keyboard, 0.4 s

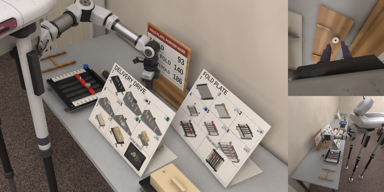R 64 1057 1460, 0 100 1, 35 -1 94, 32. Base. Camera 1909, 2 60 80, 100 -3 0

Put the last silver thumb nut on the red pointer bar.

> f33 s1
